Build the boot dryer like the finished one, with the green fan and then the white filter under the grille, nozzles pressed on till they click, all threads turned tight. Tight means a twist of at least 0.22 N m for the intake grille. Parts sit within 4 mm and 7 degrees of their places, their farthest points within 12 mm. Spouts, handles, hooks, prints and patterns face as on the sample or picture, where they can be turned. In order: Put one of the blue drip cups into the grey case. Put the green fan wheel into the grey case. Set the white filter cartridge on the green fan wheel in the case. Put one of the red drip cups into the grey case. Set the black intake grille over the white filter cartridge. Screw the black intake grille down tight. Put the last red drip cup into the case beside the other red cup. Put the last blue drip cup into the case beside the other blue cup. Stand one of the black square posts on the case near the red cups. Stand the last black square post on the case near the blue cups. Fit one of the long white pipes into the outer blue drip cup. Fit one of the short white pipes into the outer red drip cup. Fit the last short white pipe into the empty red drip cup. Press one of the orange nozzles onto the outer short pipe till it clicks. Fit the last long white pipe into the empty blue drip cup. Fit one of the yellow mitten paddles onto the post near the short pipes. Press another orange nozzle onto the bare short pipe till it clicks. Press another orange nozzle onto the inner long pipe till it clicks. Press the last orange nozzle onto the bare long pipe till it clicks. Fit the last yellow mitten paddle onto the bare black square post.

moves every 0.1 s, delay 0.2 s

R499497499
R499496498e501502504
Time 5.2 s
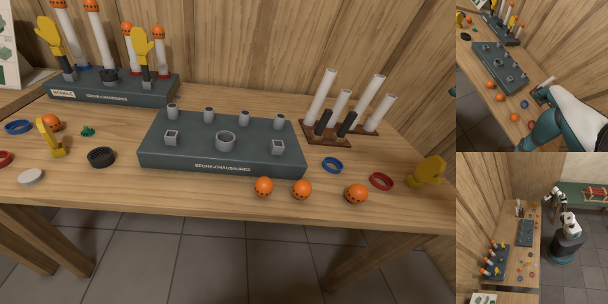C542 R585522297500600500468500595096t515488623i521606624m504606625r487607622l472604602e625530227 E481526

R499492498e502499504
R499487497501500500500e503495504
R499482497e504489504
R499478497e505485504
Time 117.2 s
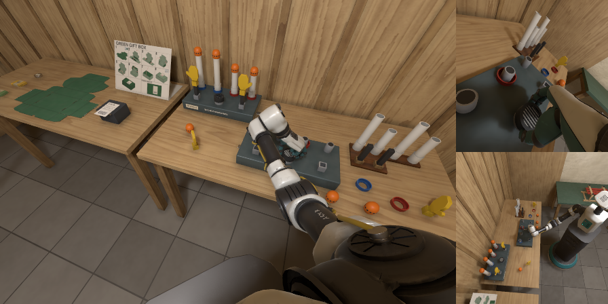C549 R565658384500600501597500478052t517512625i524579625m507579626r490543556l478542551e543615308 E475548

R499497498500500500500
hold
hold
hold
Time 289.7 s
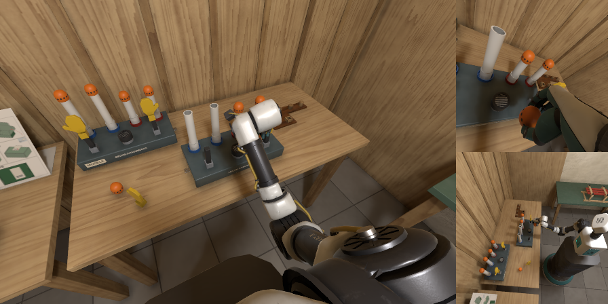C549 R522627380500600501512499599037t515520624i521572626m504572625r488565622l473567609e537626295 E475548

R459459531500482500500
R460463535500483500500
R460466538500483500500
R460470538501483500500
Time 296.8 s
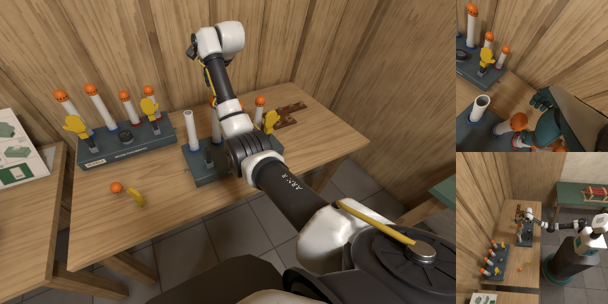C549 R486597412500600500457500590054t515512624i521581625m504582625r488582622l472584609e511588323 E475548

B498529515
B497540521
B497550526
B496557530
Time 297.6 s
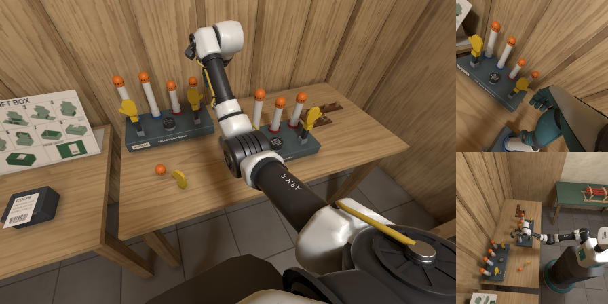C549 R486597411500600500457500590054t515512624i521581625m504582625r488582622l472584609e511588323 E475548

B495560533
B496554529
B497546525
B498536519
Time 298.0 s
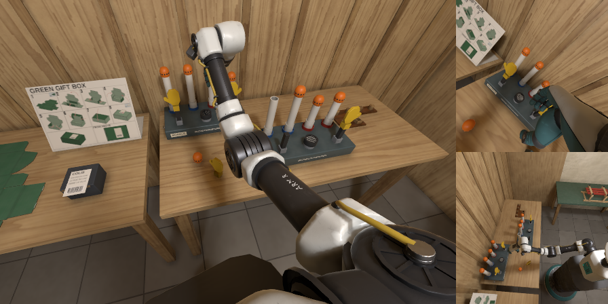C549 R487597412500600500457500590054t515512624i521581625m504582625r488582622l472584609e513588323 E475548

B498525513
B499513507
hold
hold
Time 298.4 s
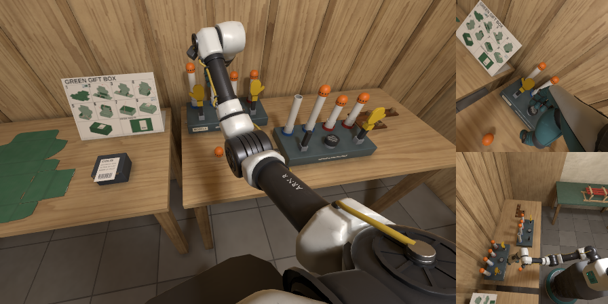C548 R487597412500600500457500590054t515512624i521581625m504582625r488582622l472584609e514588324 E475548

hold
hold
hold
R496497496
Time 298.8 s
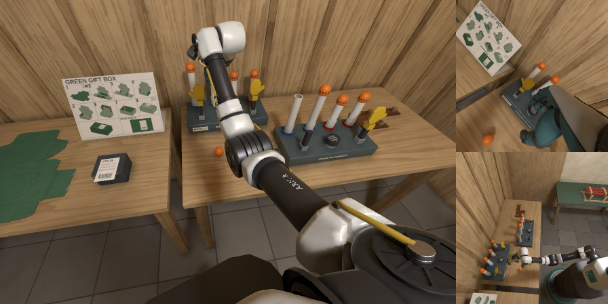C549 R486598412500600500457500591054t515512624i521581625m504582625r488582622l472584609e511588323 E475548

hold
hold
hold
hold
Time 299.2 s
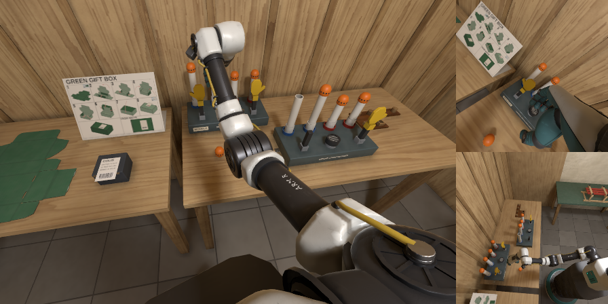C549 R486597412500600500457500590054t515512624i521581625m504582625r488582622l472584609e512588323 E475548

hold
R500511495t500499500i500501500m500501500r500502500l500502500
R501526490
R504543482
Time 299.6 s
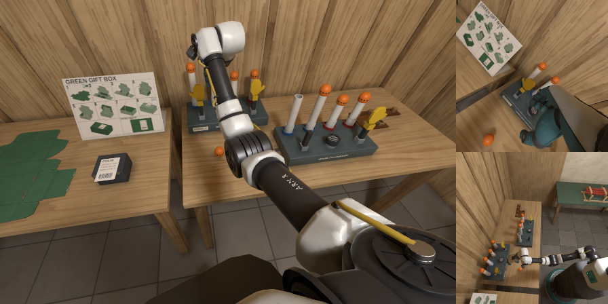C549 R486598412500600500457500590054t515512624i521582625m504582625r488582622l472584609e512589323 E475548

R506549477
R506555478
R504558484
R502560491
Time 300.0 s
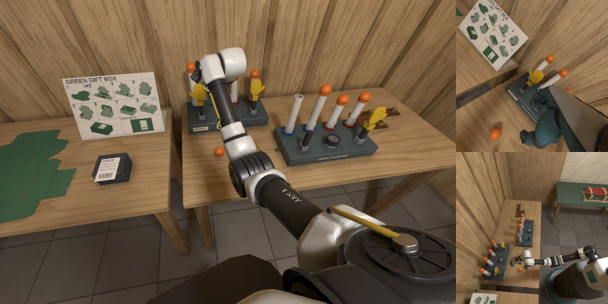C549 R488617405500600500457500590055t515512624i521582625m504582625r488583622l472586609e515604314 E475548

R500562494
R500560496500501500500
R500559496
R500553497
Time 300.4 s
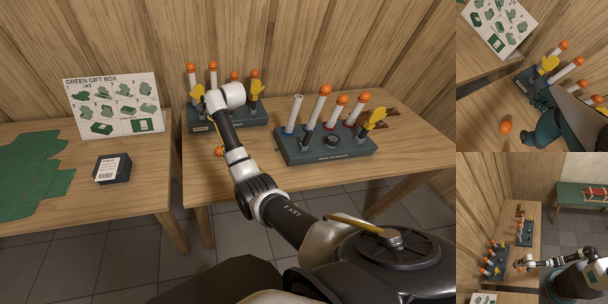C549 R489640403500600500458500591055t515512624i521582625m504582625r488583622l472586609e518613307 E475548

R500545498
R500533499
R500521499
R500511499
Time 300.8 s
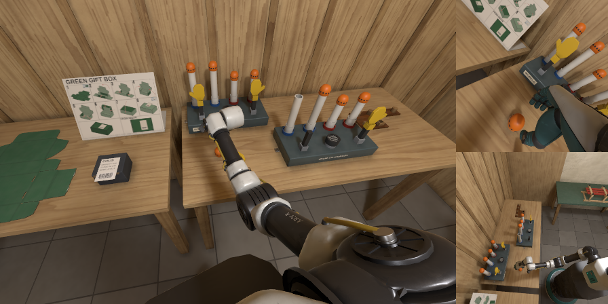C549 R489659402500600500458500591055t515512624i521582625m504582625r488583622l472586609e519617304 E475548

R500506498
R500502499
hold
R499498499
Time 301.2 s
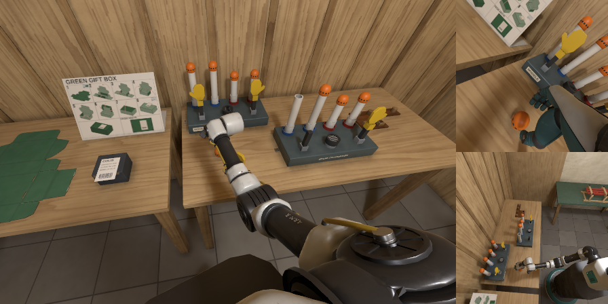C549 R489663402500600500458500591055t515512624i521582625m504582625r488583622l472586609e519617303 E475548

hold
hold
R500508499
R500517500
R500524499
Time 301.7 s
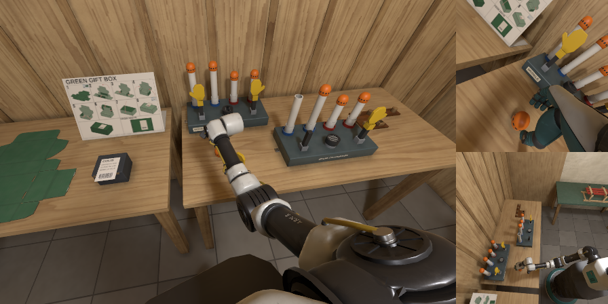C549 R489663402500600500458500591055t515512624i521582625m504582625r488583622l472586609e519617304 E475548

R500522500
R500518499
R500513499
R499506498
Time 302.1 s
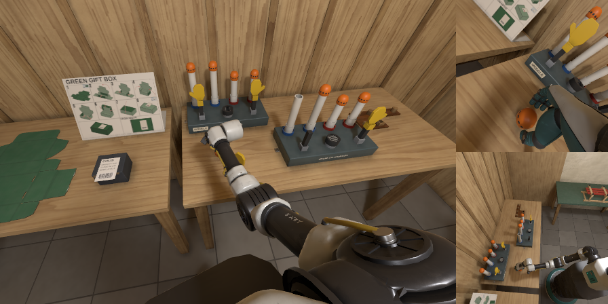C549 R489672402500600500458500591055t515512624i521582625m504582625r488583622l472586609e519616304 E475548

hold
hold
R500498499
hold
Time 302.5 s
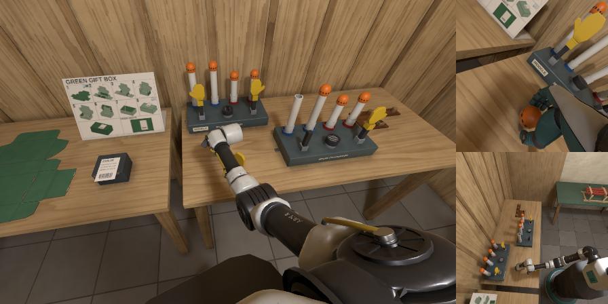C549 R489675402500600500458500591055t515512624i521582625m504582625r488583622l472586609e519616304 E475548

Rt500505500i500495500m500495500r500495500l500495500
hold
Rt500505500i500495500m500495500r500495500l500496500
Rt500504500i500495500m500495500r500495500l500496500
Rt500504500m500495500r500495500l500495500
Ri500496500m500495500r500495500
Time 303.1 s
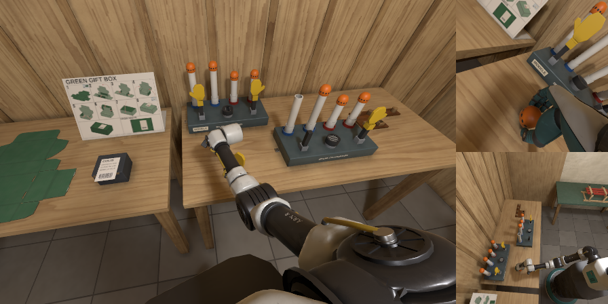C549 R489675402500600500458500591044t515517624i521576625m504576625r488577622l472580609e519616304 E475548

Rt500504500i500496500m500495500r500495500l500495500
Rt500499500i500501500m500498500r500494500l500495500
Rt500504500i500499500r500496500l500495500
Rt501509499i500497500m500499499
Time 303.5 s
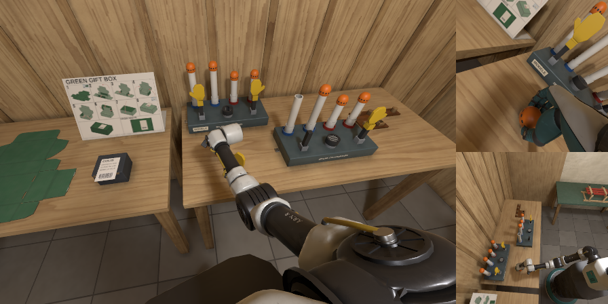C549 R489675402500600500458500591040t515518624i521573625m504572626r488571622l472573609e519616304 E475548

Rt501513498i500495499m500498499
Rt500509498i500496499
R501491499t500509498i500494499m500495499r500498500l500498500
R502477500500502500500i500493499
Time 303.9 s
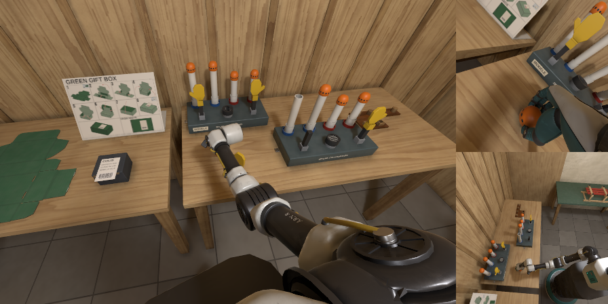C549 R489675402500600500458500591038t515521624i521574625m504573625r488569622l472570609e519616304 E475548

R509461502500504500500t500509499
R520451505500506500500t500510499
R531449508500507500500
R538450510500508500500t501511498
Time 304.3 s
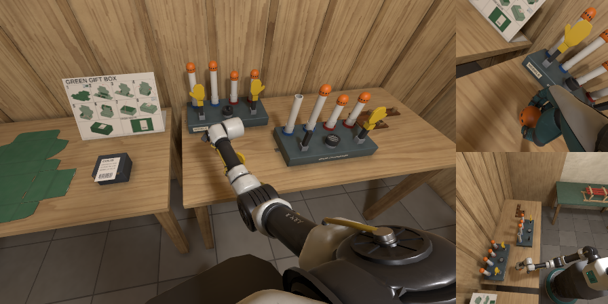C549 R493663404500600500462500593037t515520624i521573625m504572625r488567622l472569609e521617304 E475548

R541452511500508500500
R544453512500508500500t501512498
R545455513500508499500
R547456513500508499500
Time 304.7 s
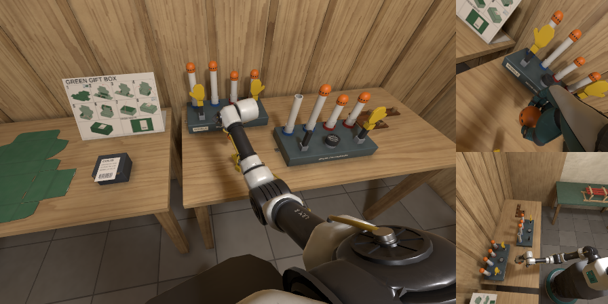C549 R508646408500600500472500596037t515520624i521573625m504572625r488567622l472569609e530615308 E475548

R547458513500508500500
R548459513500509500500
R549460514500509500500
R549461514500508500500
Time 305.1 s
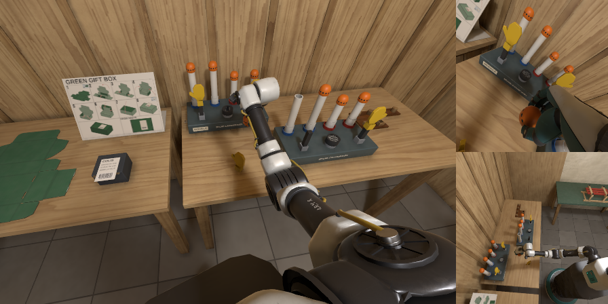C549 R526630414500600500483500598037t515520624i521573625m504572625r488567622l472569609e540609315 E475548

R550462514500508500500
R551463513500508500500
R551464514500508499500
R552465514500508499500
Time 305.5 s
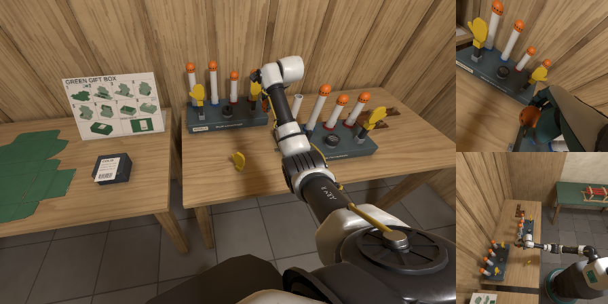C549 R545616419500600500494500600037t515520624i521573625m504572625r488567622l472569609e549599321 E475548

R551467514501508499500
R548472512501508500500
R541479510501506500500
R532486508500505500500
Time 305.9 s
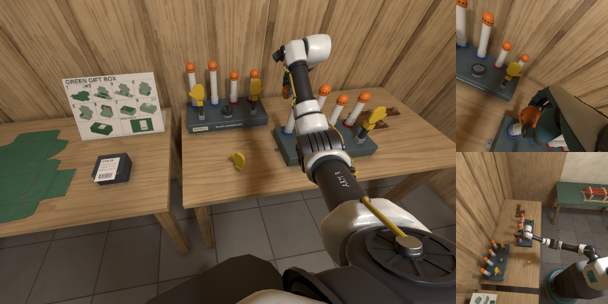C549 R564605425500600500504500600037t515520624i521573625m504572625r488567622l472569609e555586327 E475548

R522492505500503499500
R512497502
R504500500501501499500
R501501499
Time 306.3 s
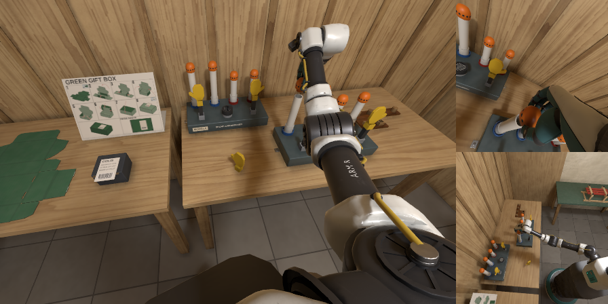C549 R574602428500600500509500600037t515520624i521573625m504572625r488567622l472569609e556578330 E475548

hold
R499499497
Rt500511498
hold
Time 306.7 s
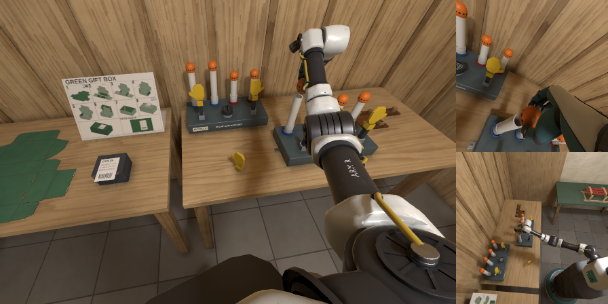C549 R574603429501600500509500600037t515520624i521573625m504572625r488567622l472569609e556578330 E475548

hold
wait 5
R498506497
R498513497500500501500
R498516498
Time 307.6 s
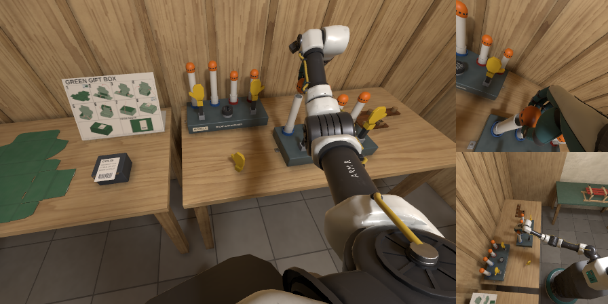C549 R574603428501600500509499600037t515520624i521573625m504572625r488567622l472569609e556579329 E475548

R499510499
R499508498
R499507497
R499504497
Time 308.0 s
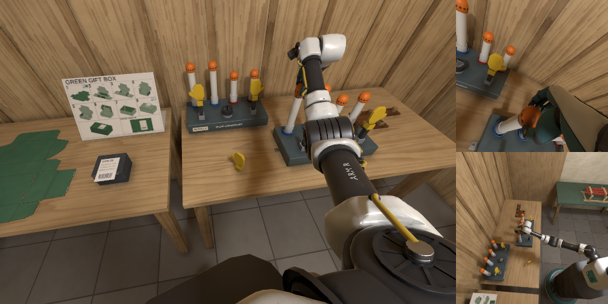C549 R574609428500600500509500600037t515520624i521573625m504572625r488567622l472569609e556581328 E475548

hold
hold
R499501498t500515497i499491499m501494499
R499505498t502529491i499484496m501490497
R499508498t504543483i499476493m501486495
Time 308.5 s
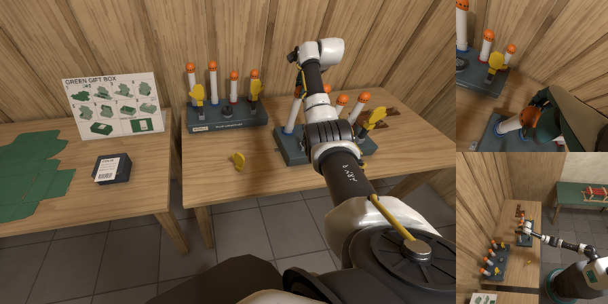C549 R574611428500600500509500600037t515520624i521573625m504572626r488567622l472569609e557583328 E475548

R500510498
R499513498t505542483i499475493m500484495r500499500l501499500
R499516498i499475492
R499520499m501484495
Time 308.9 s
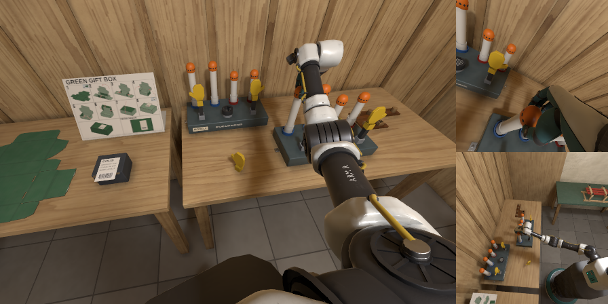C548 R574612429500600502509498600035t515522624i521573625m504572625r488567622l472569609e557583329 E475548

R500522499t505542482m501485495
hold
R499521499
R499515499
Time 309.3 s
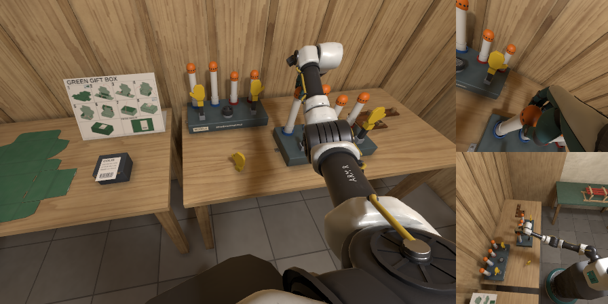C548 R575612430500600503509497600035t515523624i521573625m504573625r488566622l473568609e557583330 E475548

R499508500
R499503500
R499500499
R498500498
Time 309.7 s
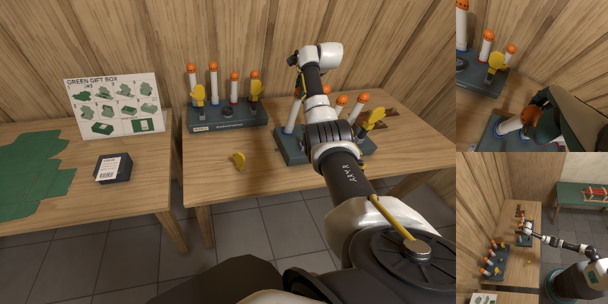C548 R575612430500600502509498600035t515523624i521573625m504573625r488566622l473568609e557582330 E475548

R498500497
hold
hold
hold
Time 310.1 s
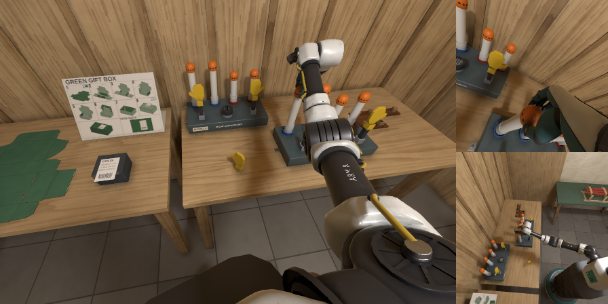C549 R574612429500600501509499600035t515523624i521573625m503573625r488566622l473568609e556582328 E475548

R499500498500499500500t502523494i500487497m501492498
Rt500501500i500499500m500499500
R499499498t500498500i500502500m500502500r500502500l500502500
R499497497499501500500t500496500i500504500m500504500r500505500l500505500
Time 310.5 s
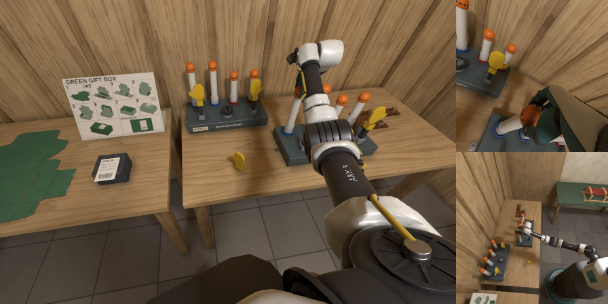C549 R574612429500600501508499600037t515522624i521574625m504573625r488566622l473568609e557582328 E475548

R499485497t500489500i500510500m500510500r500516500l500516500
R499472497t500489500i500510500m500510500r500514500
R498465497t500494500i500504500m500504500
R494468494500501499500i500498500m500499500
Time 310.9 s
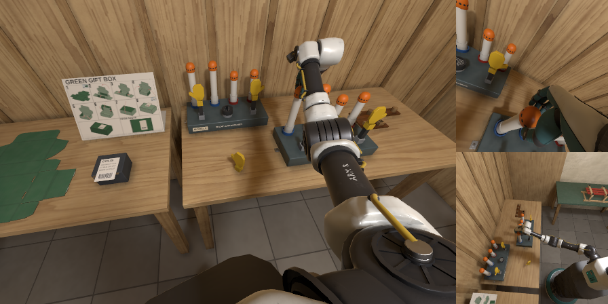C549 R574608428500600500509500600055t514512624i521583625m503582626r488579622l473581610e556580329 E475548

R482475485500504500500t501502500
R468481476500506500500
R457491468500507500500
R452497464500507500500
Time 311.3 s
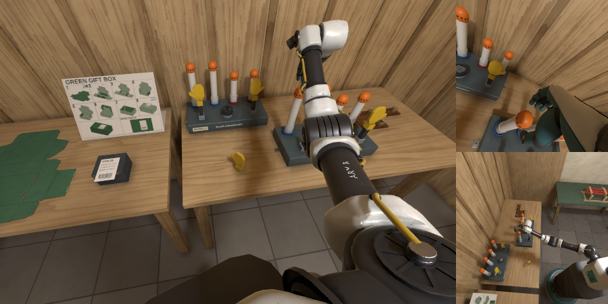C549 R568598424500600500514500599054t515512624i521581625m504582626r488582622l473584609e555583328 E475548

R449505462500508500500
R449510462500508500500
R450515463499508500500
R452519464499508500500
